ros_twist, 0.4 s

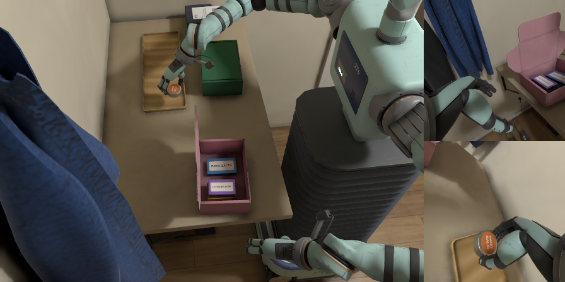R 556 -232 940, 9 -15 -99, 87 50 0, 40, tips 13 12 105, 18 67 105, 4 62 105. L 357 363 1006, 4 -49 -87, -100 1 -5, 66, tips 13 0 105, 18 -79 106, 3 -78 105. Base. Camera 518 695 1881, -6 -59 -80, -99 11 -1

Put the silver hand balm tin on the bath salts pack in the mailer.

right_twist: {linear: {x: -0.124, y: 0.103, z: 0.106}, angular: {x: -0.02, y: -0.01, z: 0.53}}
right_gripper: {position: 0.026}
right_thumb: {thumb_x: 0.000, thumb_y: 0.000, thumb_z: 0.000}
right_index: {index_x: 0.000, index_y: 0.000, index_z: 0.000}
right_middle: {middle_x: 0.000, middle_y: 0.000, middle_z: 0.000}
left_twist: {linear: {x: 0.000, y: 0.000, z: 0.000}, angular: {x: 0.00, y: 0.00, z: 0.00}}
left_gripper: {position: 0.066}
left_thumb: {thumb_x: 0.000, thumb_y: 0.000, thumb_z: 0.000}
left_index: {index_x: 0.000, index_y: 0.000, index_z: 0.000}
left_middle: {middle_x: 0.000, middle_y: 0.000, middle_z: 0.000}
cmd_vel: {linear: {x: 0.000, y: 0.000}, angular: {z: 0.000}}
